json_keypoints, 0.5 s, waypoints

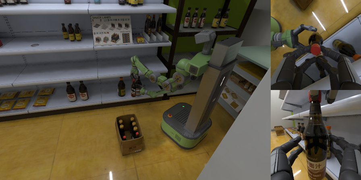R 625 275 426, 91 40 0, 40 -91 0, 79, tips 18 -47 147, 18 47 147, -18 48 147, -18 -47 147. L 642 262 542, -1 -1 -100, 91 41 -1, 21, tips 18 17 146, 18 -19 147, -18 -3 146, -18 6 146. Base. Camera -497 1189 1489, 61 -51 -60, -62 -78 3
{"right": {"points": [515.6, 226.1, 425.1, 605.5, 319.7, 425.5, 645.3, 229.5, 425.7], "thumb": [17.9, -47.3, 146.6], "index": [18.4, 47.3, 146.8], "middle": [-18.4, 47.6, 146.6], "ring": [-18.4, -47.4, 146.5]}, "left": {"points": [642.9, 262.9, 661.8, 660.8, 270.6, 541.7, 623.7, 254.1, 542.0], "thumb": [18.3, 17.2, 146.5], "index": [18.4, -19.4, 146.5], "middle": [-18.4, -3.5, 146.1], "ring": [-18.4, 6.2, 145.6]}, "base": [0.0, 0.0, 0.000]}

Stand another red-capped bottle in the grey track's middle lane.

{"right": {"points": [519.2, 227.8, 425.0, 609.4, 320.7, 424.8, 648.6, 231.9, 425.0], "thumb": [17.9, -44.4, 146.6], "index": [18.4, 45.0, 146.8], "middle": [-18.4, 44.8, 146.6], "ring": [-18.4, -44.6, 146.5]}, "left": {"points": [642.9, 262.4, 665.0, 653.9, 267.6, 544.9, 630.2, 257.1, 545.1], "thumb": [18.3, -4.8, 136.4], "index": [18.4, 12.7, 130.6], "middle": [-18.4, 26.8, 125.7], "ring": [-18.4, -22.8, 127.1]}}
